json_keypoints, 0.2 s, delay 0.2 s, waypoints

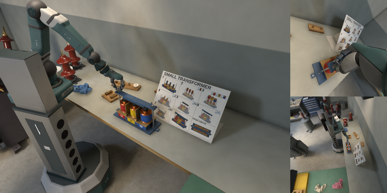R 157 -422 189, 0 0 -100, 19 -98 0, 8, tips 15 35 124, 22 57 125, 4 58 125. Base. Camera -732 -925 814, 77 28 -57, 32 -95 -4
{"arm": {"points": [157.0, -421.5, 309.5, 154.5, -408.0, 189.5, 159.7, -435.2, 189.5], "thumb": [15.3, 35.0, 124.3], "index": [21.6, 57.0, 124.8], "middle": [4.1, 58.2, 125.2]}, "base": [0.0, 0.0, 0.000]}

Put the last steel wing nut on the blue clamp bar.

{"arm": {"points": [157.3, -421.6, 303.5, 155.3, -411.8, 183.5, 159.0, -431.4, 183.5], "thumb": [15.1, 46.4, 120.8], "index": [20.9, 51.3, 122.7], "middle": [4.2, 53.4, 123.4]}, "base": [-0.1, 0.0, -0.001]}
